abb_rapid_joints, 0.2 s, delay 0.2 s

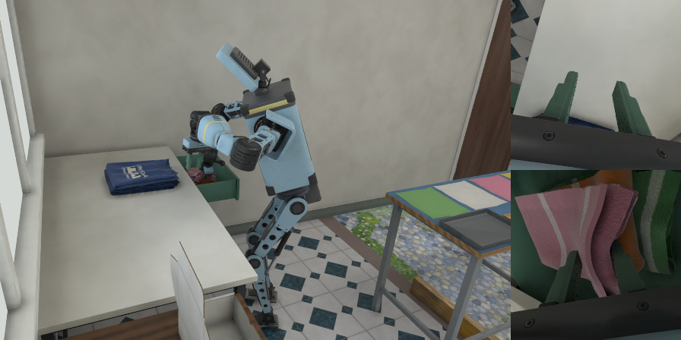R joints 89 36 -117 112 41 -94 67, 389 -270 753, 24 -52 -82, -35 74 -57, 35. L joints 134 79 -98 135 97 -93 6, 353 335 1069, 15 0 -99, 76 64 11, 41. Torso joints 458. Base. Camera 106 1923 1769, -1 -91 -40, -100 -2 6
T_ROB_R: MoveAbsJ [88.9,36.1,-117.0,111.6,41.1,-94.2,66.5], vmax, fine, tool0;
T_ROB_R: g_MoveTo 34.6;
T_ROB_L: MoveAbsJ [133.5,79.1,-98.1,135.3,96.8,-92.7,6.3], vmax, fine, tool0;
T_ROB_L: g_MoveTo 41.1;
Set_torso [458.3];
Set_base [0.0,0.0,0.0];

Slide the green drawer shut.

T_ROB_R: MoveAbsJ [88.7,38.7,-114.1,114.4,44.1,-89.2,64.8], vmax, fine, tool0;
T_ROB_R: g_MoveTo 45.8;
